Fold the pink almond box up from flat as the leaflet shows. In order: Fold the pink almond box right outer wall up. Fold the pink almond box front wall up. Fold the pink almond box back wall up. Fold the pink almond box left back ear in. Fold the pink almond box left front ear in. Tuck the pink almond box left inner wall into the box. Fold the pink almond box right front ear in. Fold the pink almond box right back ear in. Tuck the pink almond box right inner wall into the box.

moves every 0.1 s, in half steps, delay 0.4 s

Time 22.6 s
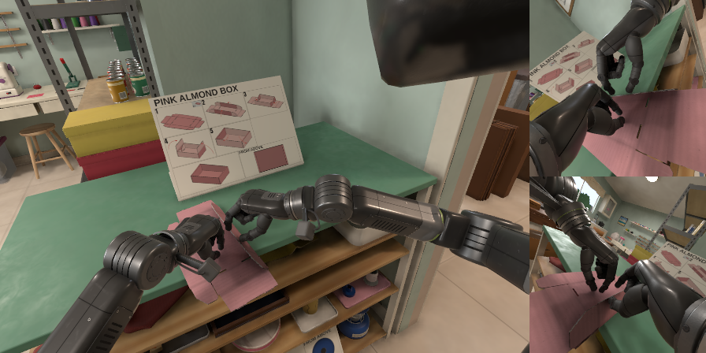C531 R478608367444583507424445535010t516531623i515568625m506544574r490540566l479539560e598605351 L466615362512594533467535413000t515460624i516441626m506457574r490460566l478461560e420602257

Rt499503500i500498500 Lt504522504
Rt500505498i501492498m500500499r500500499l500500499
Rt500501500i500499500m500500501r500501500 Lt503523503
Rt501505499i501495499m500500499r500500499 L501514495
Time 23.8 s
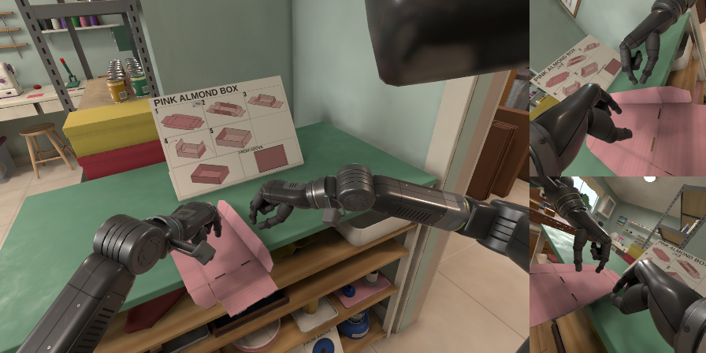C531 R489605372444583507424446535000t515536624i516557625m506543574r490540566l479539560e609600350 L464607361514593535470537412028t518490626i515437626m506457575r490460566l478461560e419599259

R448546475506486478500 L464534463511490487500
R472538484505490485500 L482530478507494491500
R491524493 L495518491504496495500
R499506498502500499500 L501504497
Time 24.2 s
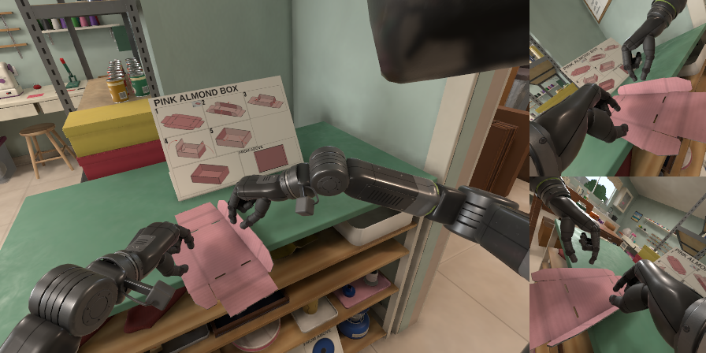C531 R477603368458591506413458524000t515536625i516558626m506544574r490540566l479539560e595595356 L452607349521586546483550415017t515476624i515431626m506457574r490460566l478461560e414602239

hold
L502500499
hold
hold
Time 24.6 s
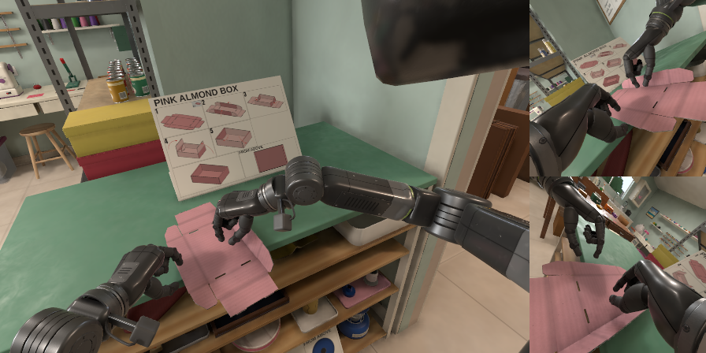C531 R472610366466594506408466518000t515536625i516558626m506544574r490540566l479539560e585596357 L448612345524582552490555417016t515476624i515431626m506457574r490460566l478461560e414605227

R504498500
hold
L503496498
R502500499
L502498499
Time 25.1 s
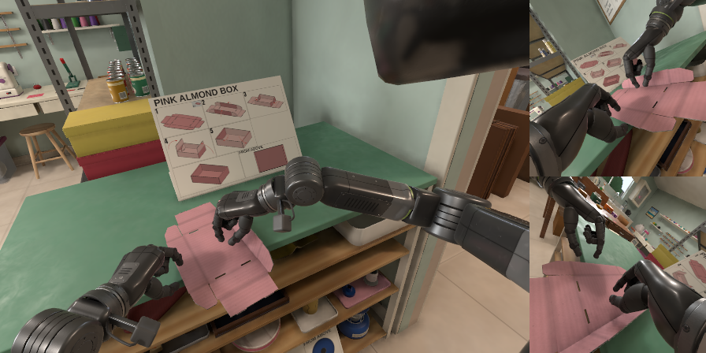C531 R471610366466594507408466518000t515536625i516558626m506544574r490540566l479539560e585596357 L448612345523582551490555417016t515476624i515431626m506457574r490460566l478461560e414606227

hold
R500506496 L504510495
R498520489500498500500 L509532488
R499528487 L513538490
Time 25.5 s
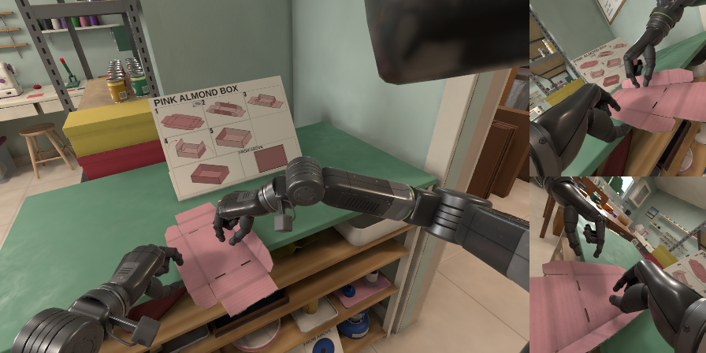C531 R472610366466594507408466518000t515536625i516558626m506544574r490540566l479539560e585596357 L449612345523582551490555417016t515476624i515431626m506457574r490460566l478461560e414606227

R500526493 L514526501
R502520499 L518510510
R503520501t500498500 L524502516
R500520500 L518492515
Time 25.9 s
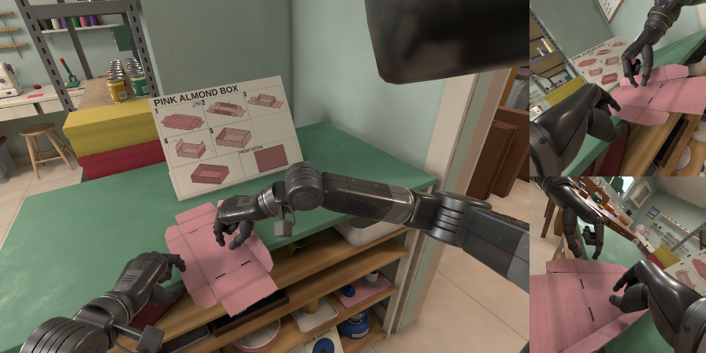C531 R471614364466594506408466517000t515536625i516558626m506544574r490540566l479539560e586597357 L450617343523583551490554417016t515476624i515431626m506457574r490460566l478461560e415607226

Rt499494502 L508480509
Rt499492502 L501468506500498500500
Rt499491503 L501464509t501497500
Rt499489503 L500464516
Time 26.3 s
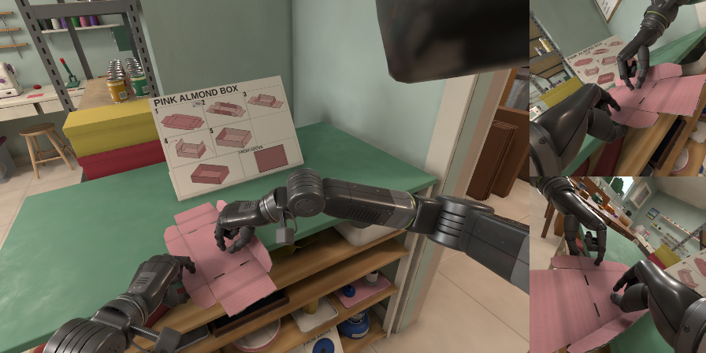C531 R472616364466594506408465517000t516541623i516558626m506544574r490540566l479539560e586599356 L454619346524583551490555417016t515476624i515431626m506457574r490460566l478461560e417610228

R500516500t499487504 L501466525t501495500
Rt499486504 L507470531t502494500
Rt500485504 L512476532
Rt500484504 L519484528t502492499
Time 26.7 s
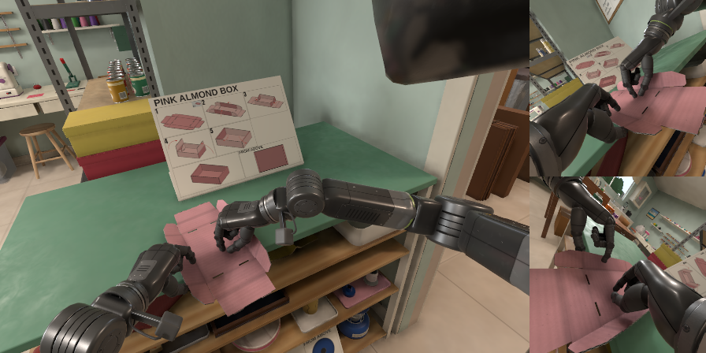C531 R471616364466594506408465517000t515542622i516558626m506544574r490540566l479539560e586599356 L454613348523583552491555417019t514478625i515431626m506457574r490460566l478461560e417610231

Rt500483504 L525490522t502491499
Rt500482504 L526496517t503491498
Rt500481503 L525500515
L523504512t504493498
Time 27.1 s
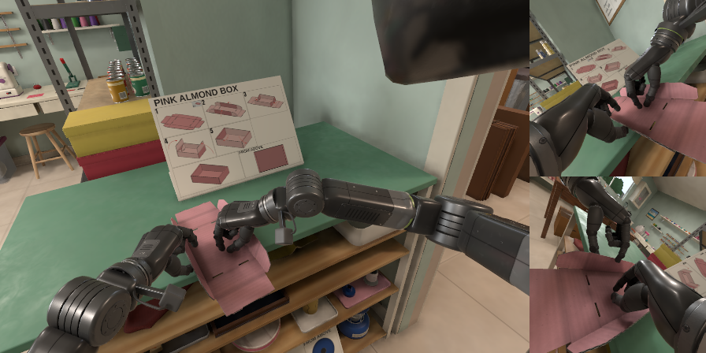C531 R471616364465594506408465517000t515541623i516558626m506544574r490540566l479539560e586599356 L456608354523583551491554417020t514479625i515431626m506457574r490460566l478461560e418609239

Rt501480503 L517508509
Rt501479504 L499504498t503497500
L474498483t503499500
Rt501478504 L456490468t500498501i501507500
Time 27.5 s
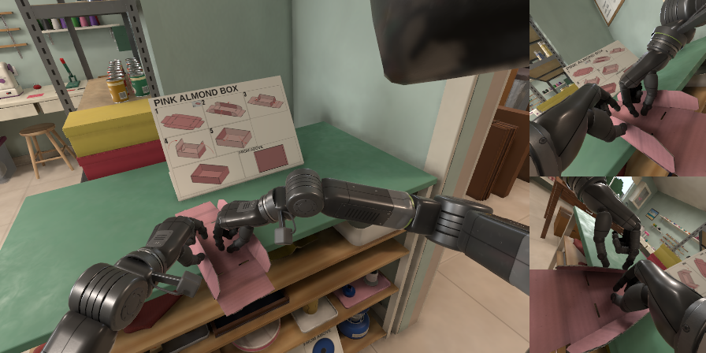C531 R471615364465594507408465517000t514540623i516558626m506544574r490540566l479539560e586599356 L460607357523583552491555417014t514474624i515431626m506457574r490460566l478461560e420610245

Rt500477504 L448486459t498499501
Rt500477504 L458486465i500507500
Rt500476504 L481492483t499497500i500506499
Lt500497500
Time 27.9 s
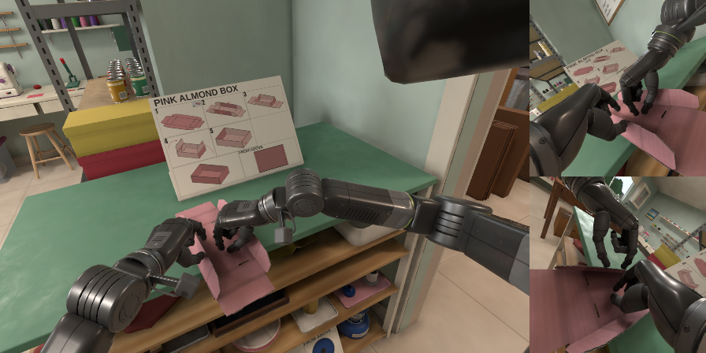C531 R471615364465593506408464517000t515539623i516558626m506544574r490540566l479539560e586599356 L459607357523583551491554417010t517469623i515431626m506457574r490460566l478461560e420610244

Rt501475504 L501498502i501505499
Lt501492498i502510497m500500498r500500498l501499498
Rt501474504 Lt500499500i500501500m500499500r499500500l501500500
L502500485497496502500t500493498i500505498m500500498r500500499l501500499
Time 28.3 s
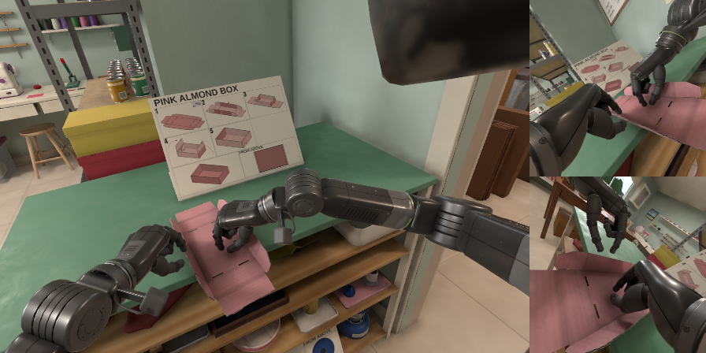C531 R471615364465593507408464517000t515538623i516558626m506544574r490540566l479539560e586599356 L451605350523582552491555417003t515467624i516440626m506457574r490460566l478461560e415606236

Rt501473503 L507506461491488508500t499502500i499496501m500500501r500500501l500500501
Rt500473503 L511510444486480511500t499502501i499496501
L515512440484478512500i499495502
L517518443482478513500t500502501
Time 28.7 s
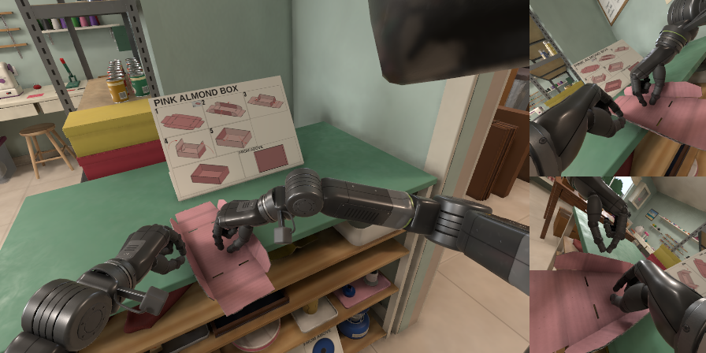C531 R471615364465593507408464517000t515538624i516558626m506544574r490540566l479539560e586599356 L451605350523583551491554416000t516462623i517446624m506456574r490460565l479461559e415606236

Rt500472503 L522526452481478511500
Rt501472502 L528532465485480509500e510514513
L530532480487484510500
L538520494491490508500
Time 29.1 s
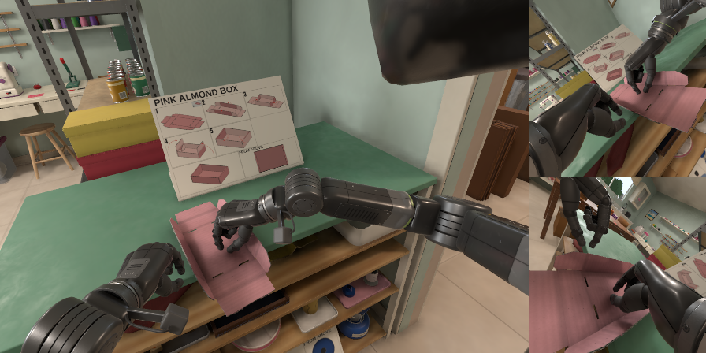C531 R471615364465593507408464517000t515537624i516558626m506544574r490540566l479539560e586599356 L452608338509589545500545411000t515464624i516443625m506457574r490460566l479461560e415607231

L550500503495496503500
L552484513
L545478529
Rt501475504 L533480543498500501500
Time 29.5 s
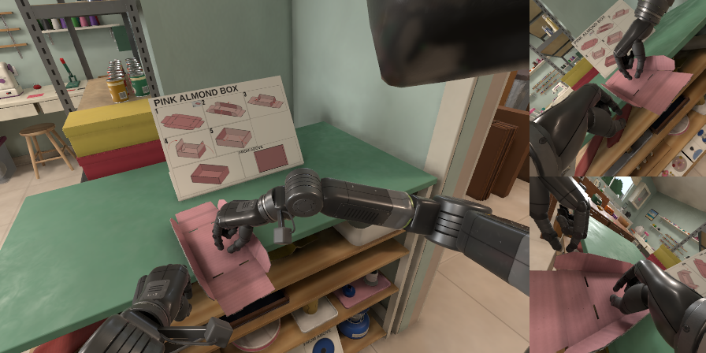C531 R471615364465593507408464517000t515536623i516558626m506544574r490540566l479539560e586599356 L458615331497593536510536407000t515464624i516442626m506457574r490460566l479461560e417610232

L518484550i500499500
L502490550
Rt500475503 L489498548
L477502544i500498500
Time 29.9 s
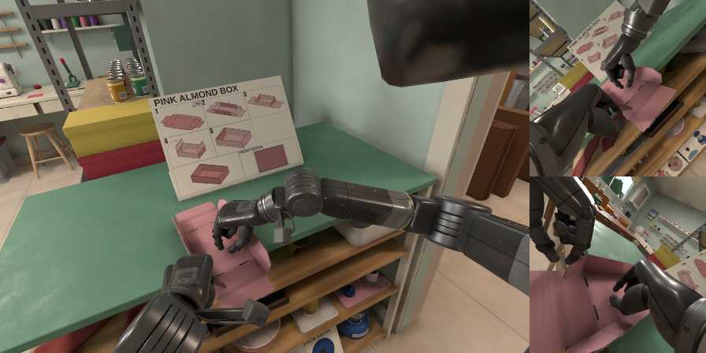C531 R471615364465593507408464517000t515535623i516558626m506544574r490540566l479539560e585599356 L467612336496594534510534407000t515464624i516443626m506457574r490460566l479461560e422613245

Rt500475503 L467506538
L462506530
L462504518
Rt500476503 L473500509
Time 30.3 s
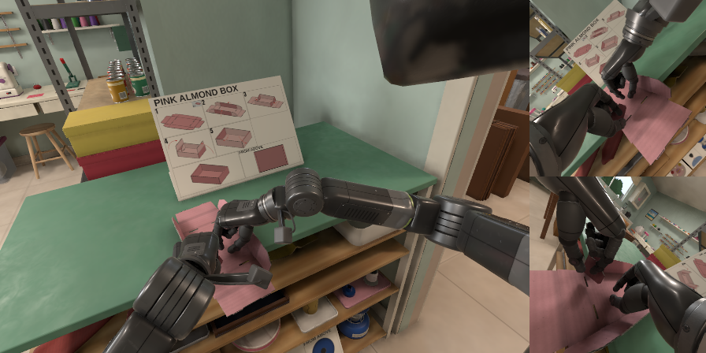C531 R471615364465593507408464517000t516536624i516558626m506544574r490540566l479539560e586599356 L467611346496594533510534406000t515464624i516443625m506457574r490460566l479461560e426612254

L486500504i499500500
Li500501500
L501500497t498501500
L511492487t497501500
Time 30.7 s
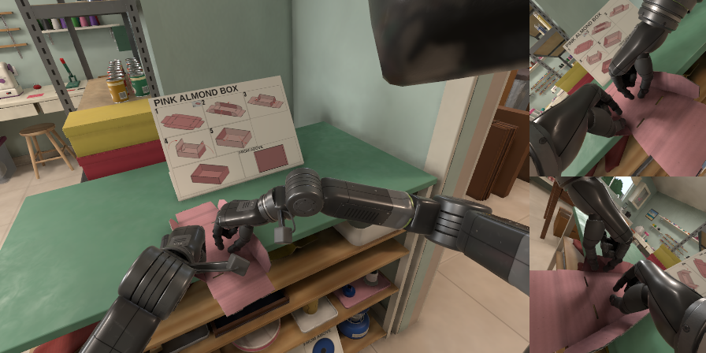C531 R471615364465593507408464517000t516536624i516558626m506544574r490540566l479539560e586599356 L459613352496594534510534406000t516464624i516441625m506456574r490460566l479461560e424611254

L522476471e493492500
L526462454t499501500e489486497
Rt499476504 L518452440
L509458448t501500500
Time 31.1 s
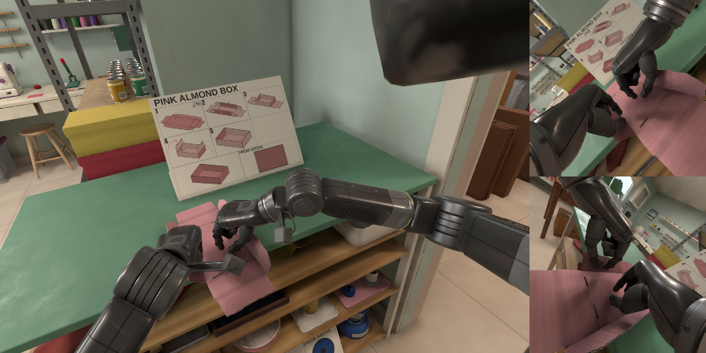C531 R471615364465593507408464517000t516536624i516558626m506544574r490540566l479539560e586599356 L458613352496594534510534406000t516464624i516442625m506457574r490460566l479461560e424610254

Rt499477503 L504480475
hold
hold
hold
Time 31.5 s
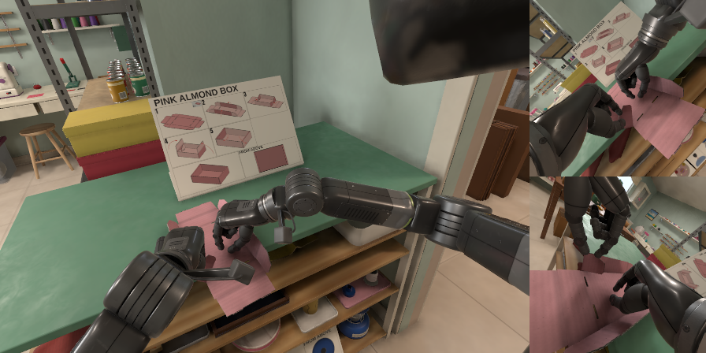C531 R471615364465593507408464517000t516536624i516558626m506544574r490540566l479539560e586599356 L462604342496594534510535407001t514465624i516442625m506457574r490460566l479461560e422608252

hold
hold
R496486500e489484509
R492452502498502497500 L500496504500502500500
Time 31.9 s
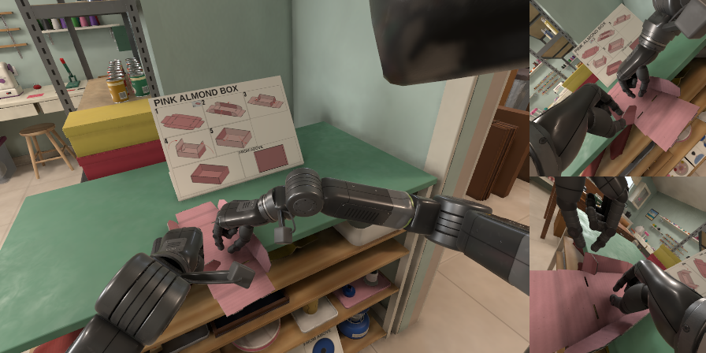C531 R471615364465593506408464517000t515536624i516558626m506544574r490540566l479539560e586599356 L463603340496594534510534407001t515465624i516442625m506457574r490460566l479461560e421607252

R521438497500514500500 L502492527500512500500
R565442487501526502500t500512499 L504492549500526500500
R589466482500532500500t501519498 L507498559502532499500
R594484479500534500500t501518498 L508504560502532499500
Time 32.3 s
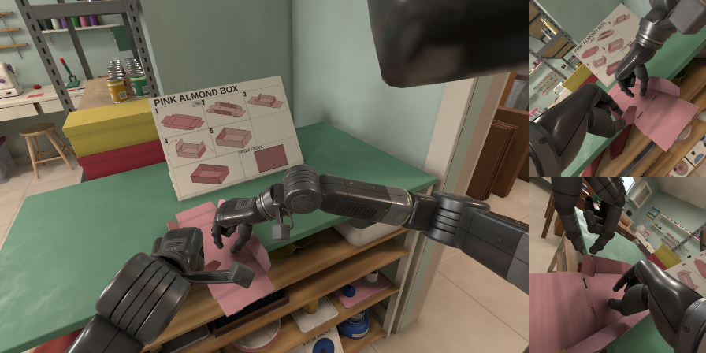C531 R470614364466594506408466517008t515528626i516558626m506544574r490540566l479539560e585598357 L463603340496594534510534406001t515465624i516442625m506457574r490460566l479461560e421607252

R592504475500534500500t500510498 L508520556500532500500
R584520473499534498500 L507532547502532499500
R566528477499528498500 L507536531502526499500
R539528484501518497500 L505530516502518499500
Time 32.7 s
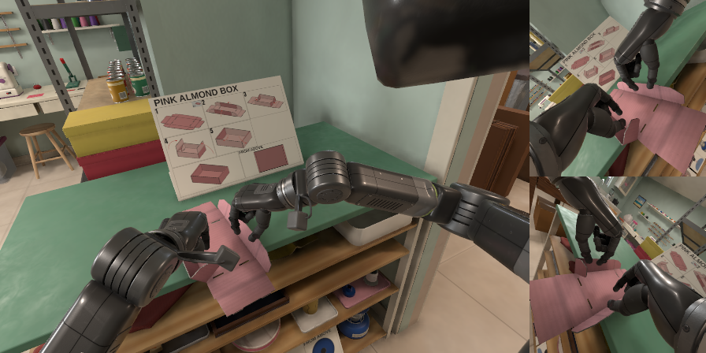C531 R481603363467594511412465532011t515525626i516558626m506544574r490540566l479539560e592594357 L463602349501594534495534406001t515465624i516442625m506457574r490460566l479461560e421605255

R519520489501510497500 L503518505
hold
hold
hold
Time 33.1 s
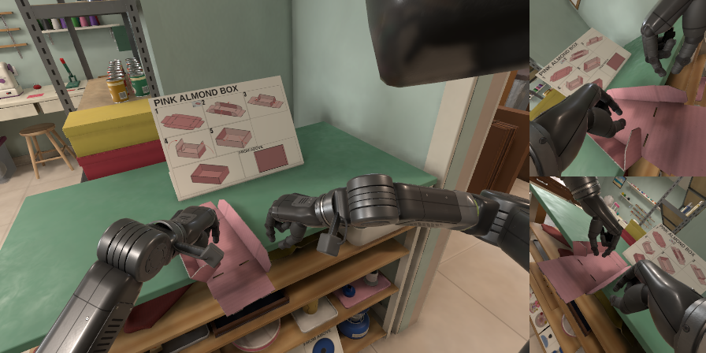C531 R499606358471594519422465552001t515535624i516558626m506544574r490540566l479539560e605596353 L465608360509594532475534409001t515465624i516442625m506457574r490460566l479461560e422604259

hold
hold
hold
R499500498
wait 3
L500512496
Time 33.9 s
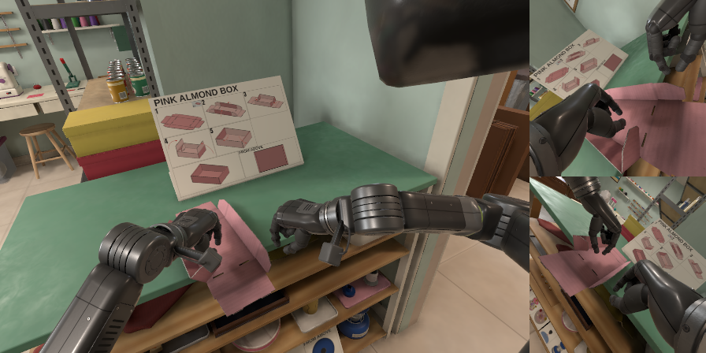C531 R502609357472594520424466555001t515535624i516558626m506544574r490540566l479539560e607597352 L466611361511594533471534411001t515465624i516442625m506457574r490460566l479461560e423605259

R500502496 L501524497
R494524490 L499526498
R486542480 L499522498
R479526468 L501516497
R468498461e451516508 L501518497
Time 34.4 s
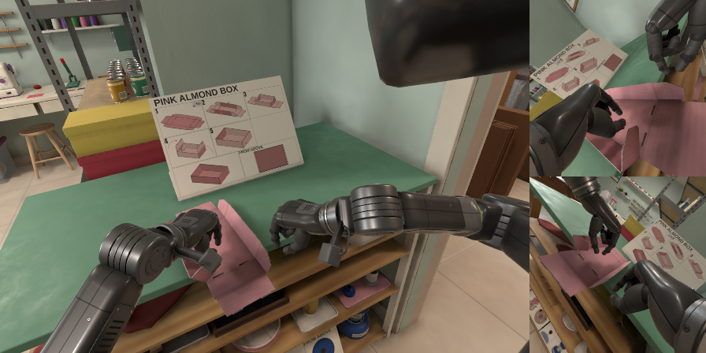C531 R501609357472594520424466555001t515535624i516558626m506544574r490540566l479539560e607598352 L465612360511594533472534410001t515465624i516442625m506457574r490460566l479461560e423606258

R457484470 L500518500
R447480485 L501516502498500501500t500505502
R446484504
R451488520 Lt500508503
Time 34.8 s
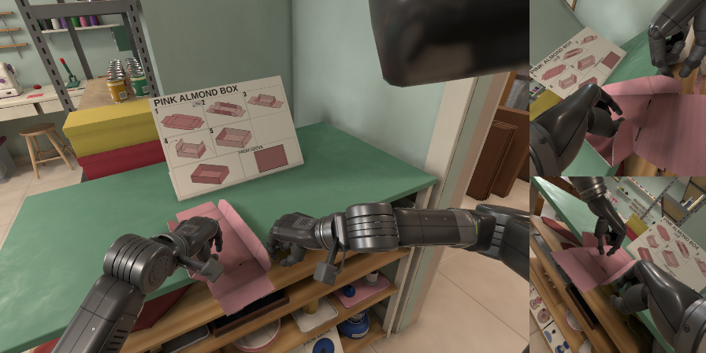C531 R499615354473594520424466555001t515535624i516558626m506544574r490540566l479539560e604602351 L465615360511594533472535411000t515462623i516442625m506457574r490460566l479461560e424608257

R461496532 Lt500509503
R470500539 Lt500510503
R481504546i499500499
R490506550 Lt500511503
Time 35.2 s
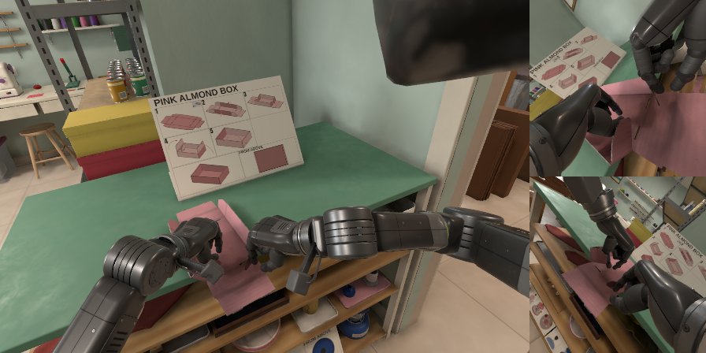C531 R488612350473594520424466555001t515535624i516558626m506544574r490540566l479539560e589604353 L465616360510594533471535411000t515460623i516442625m506457574r490460566l479461560e424608257

R500504547 Lt500512503
R506500538i499502500e519488505 Lt500513503
R507500524i500501501
Lt500514503
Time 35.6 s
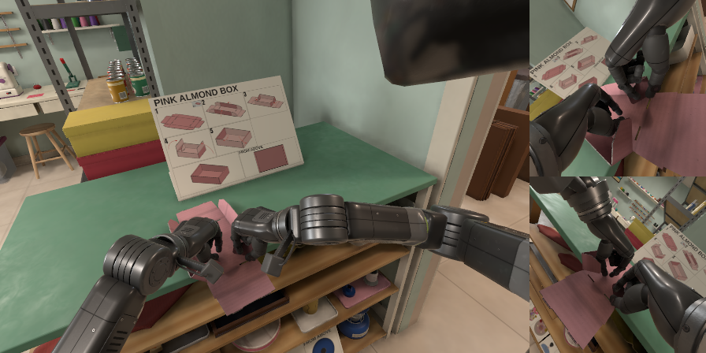C531 R481612358473594520424466555000t515535624i516558625m506544574r490540566l479539560e585603354 L465616360510594533471535411000t515460623i516442625m506457574r490460566l479461560e424608257

R503502501
R504498495 Lt500515503
R510484478
R518468459t498499501 Lt499516503
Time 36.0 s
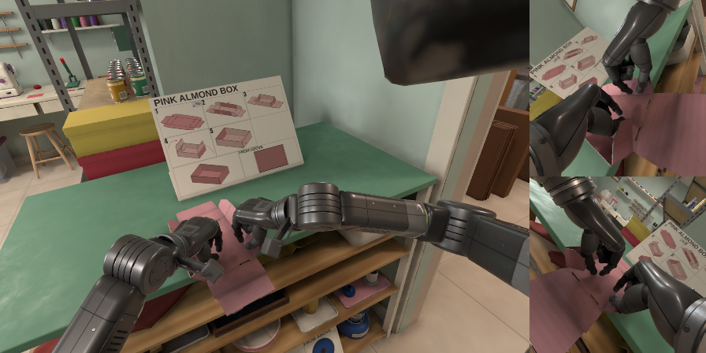C531 R481613366472594520424466555000t516536624i516558625m506544574r490540566l479539560e588601355 L465615360510594533471535411000t515461623i516442625m506457574r490460566l479461560e424608257

R535454453t499499501 L501518497
R544452460 Lt499516503
R532468476t501500500 Lt499517504
R511488491
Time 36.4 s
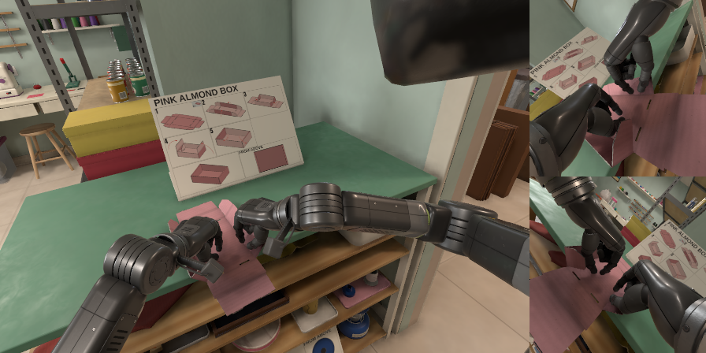C531 R483612364473594520424466555000t515536624i516558626m506544574r490540566l479539560e588601355 L465615361510594533471535411000t515462624i516442625m506457574r490460566l479461560e424608257

Lt500518503
Lt500518503
Lt500519503
hold
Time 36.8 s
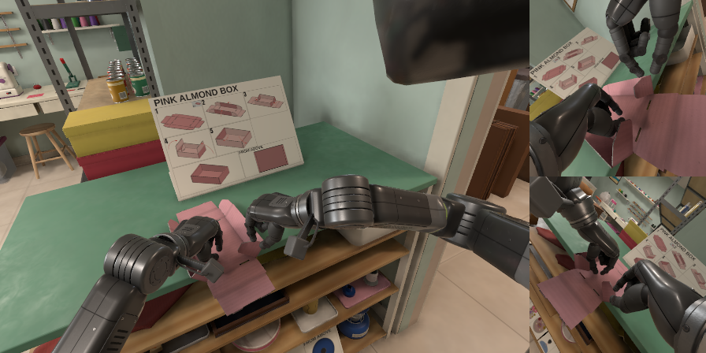C531 R490603356472594520424465555001t514535625i516558626m506544574r490540566l479539560e591598356 L466615361510594534471535411000t515462624i516442625m506457574r490460566l479461560e424608257

Lt499519503
R493494504500492500500 L502500503t499520503
R483488515500476500500 L505466513
R477486523499466498500 L495440503502496496500
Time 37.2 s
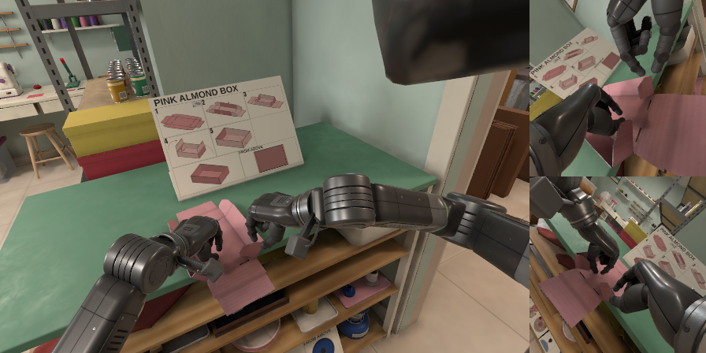C531 R490603356472594520424466555001t515535625i516558626m506544574r490540566l479539560e591598356 L465615361511594534471535411000t515463624i516442625m506457574r490460566l479461560e424608257

R471486526499462498500 L473434474509488488500t500498499
R469490523500462500500 L449454454513482483500t501486497
R468494524500462500500 L434474451515480482500t501485497
R467498527500462500500 L428496457513480483500t501490498
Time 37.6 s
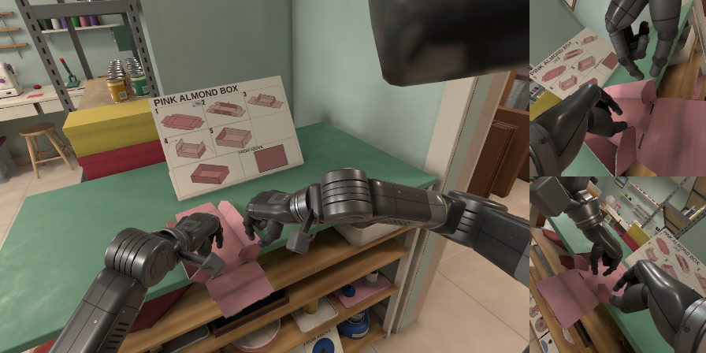C531 R488603357471594518419466549001t515535625i516558626m506544574r490540566l479539560e592597356 L466613362510594532471534410012t514476627i516442625m506457574r490460566l479461560e424606260

R467498531500462500500 L428518466512480481500t500495499e486520418
R468500528500462500500 L442534476513482483500
R470500527500462500500 L466540490509486488500
R470500527500462500500 L487530498505492492500
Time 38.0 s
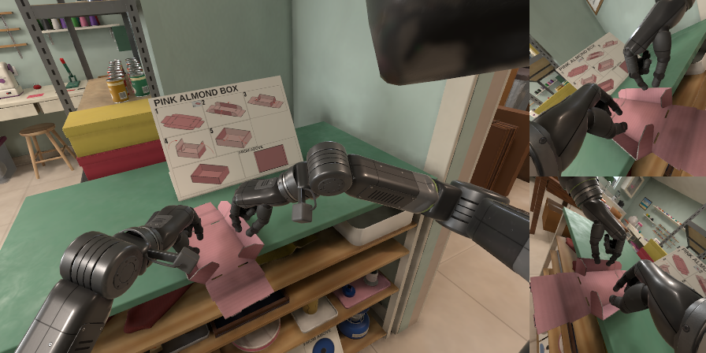C531 R481601363469595509408468524001t515535625i516558626m506544574r490540566l479539560e591593358 L456602355516589542486544411005t515469625i516442625m506457574r490460566l479461560e419606249

R470500527500462500500 L498514501
R474500523502466499500
R480500517502474499500
R487500510500484500500
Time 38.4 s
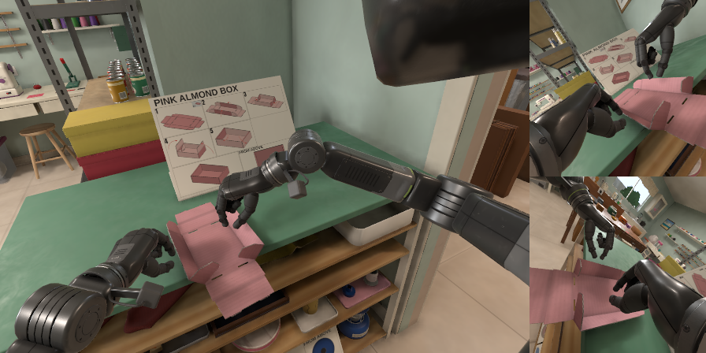C531 R474601369469595499405469497001t515535625i516558626m506544574r490540566l479539560e583590360 L444608350520583552504552415000t515465624i516442625m506457574r490460566l479461560e419612235

hold
hold
hold
hold
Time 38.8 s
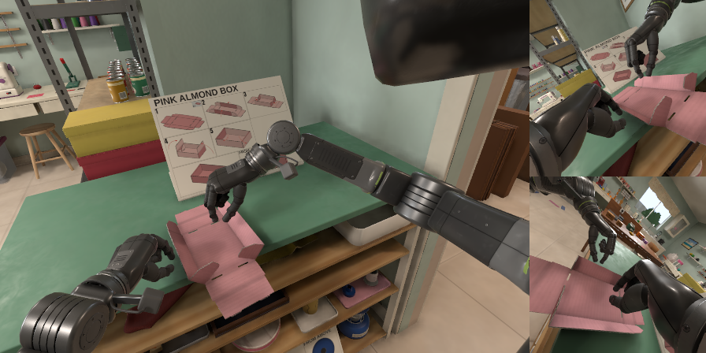C531 R468602374470595491409469473001t515535625i516558626m506544574r490540566l479539560e571588360 L444610351521583553505553415000t515465624i516442625m506457574r490460566l479461560e419613234

L502498499
R503498501 L503496501
hold
hold
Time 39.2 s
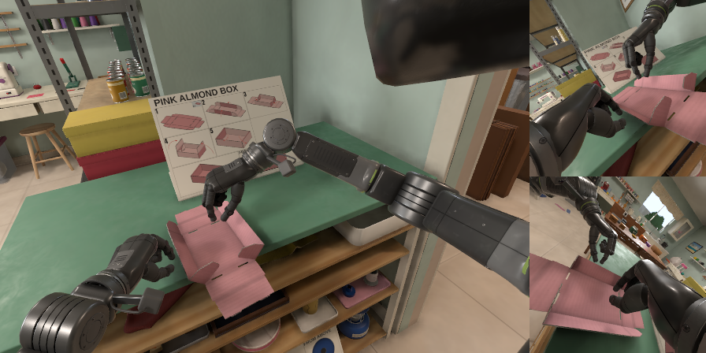C531 R467602375471595490409469471001t515535625i516558626m506544574r490540566l479539560e569588360 L444610351521583553505553415000t515465624i516442625m506457574r490460566l479461560e419613234

hold
Rt500498500i499504500m500500501
Rt499482502i499521501m499503511r500499505l500500501
Rt499457499i500548495m498527535r498509529l500500515
Rt500440487i501560485m498564538r496544548l496519539
Rt499449483i502550481m499579521r496581535l492560539
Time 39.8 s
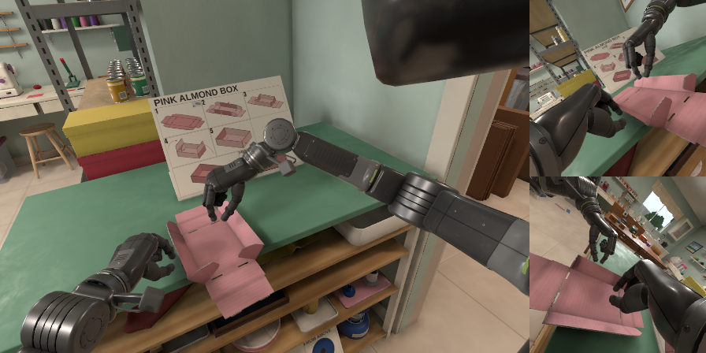C531 R467602375471595490409469471001t515535625i516558626m506544574r490540566l479539560e569588360 L444610351521583552505553415000t515465624i516442625m506457574r490460566l479461560e419613234

Rt498468482i503526485m500557501r497577511l490581511
Rt500486489i504510493m500526494r502550491l494566485
Ri504503497m500511495r502519491l498532479
Rr502508495l500510490
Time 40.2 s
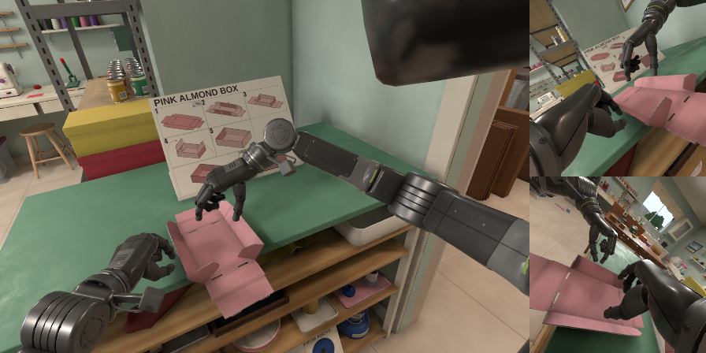C531 R467602375471595490409469471074t515497625i516602622m504568609r488549597l479539578e569588360 L444610351521583553505553415000t515465624i516442625m506457574r490460566l479461560e419613234

R501510497m500504498 L502504496
R495532496l500501499 L505514492
R492542495 L509518495
R495538496 L514514501
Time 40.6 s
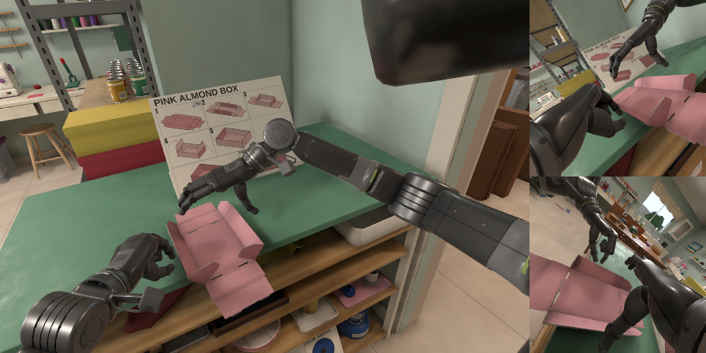C531 R467602375471595490409469471096t514464607i520629607m504627610r487628607l469622587e569588360 L444610351521583553505553415000t515465624i516442625m506457574r490460566l479461560e419613234

R494524494 L517504506
R488500491e491494501 L518492508
R480490486502500496500 L520486509
R476496484505500488500 L520488509
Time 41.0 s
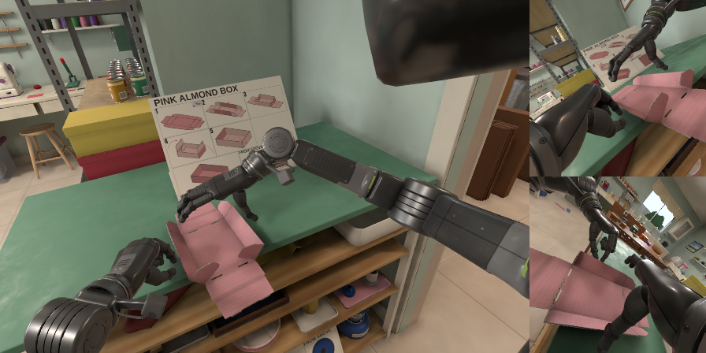C531 R466607374471595490409469471096t515464607i521630607m504630608r488631604l469625583e569591359 L445613350521583553505553415000t515465624i516442625m506457574r490460566l479461560e420614233

R475506485505500481500i500495505m500494505r500494505l502495506 L516492507
R478514487509500476500i500489510m500489510r500489509l503490510 Li499499500
R486520488509498476500i500489510m500488510r500488510l502489511 L504496500
R494520490506494483500i500487509m500487509r500488509l501490509
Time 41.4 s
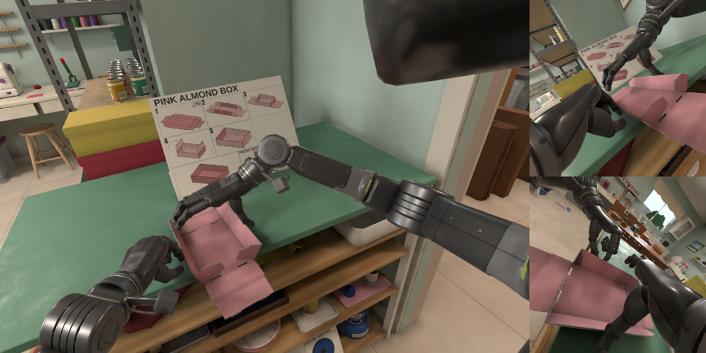C531 R463609373472595491409470471096t515464606i521630607m504630608r488631604l469625583e567590359 L448612352521583553505553415000t515465624i516442625m506457574r490460566l479461560e422615236

R501516495503492489500i500486509m500486508r500488508l500491508
R505510497i500486507m500487506r500487507l500490508
R505508497498496501500t500502502i500499500m500501499r500495503l500496503 L493494488t500506500i499492500
R508506498499496503500t500506504i500501498m500505497 L479490464t500508500i499491500
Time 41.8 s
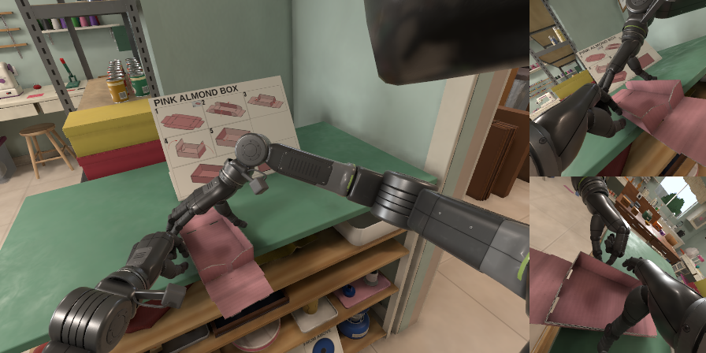C531 R459612370489599496406488469096t515464606i521621615m504621617r488622612l472616593e558585358 L450612353521583552505553415000t515465624i516442625m506457574r490460566l479461560e423616238

R508506498499496503500i500505496 L467484445i499493500
R508506498499496503500t501509507i500500499m500498501r500498501l500499501 L467478441
R508508498t501507506i500497500 L473476446
R508508498498496504500t501506504r500498501 L481480460
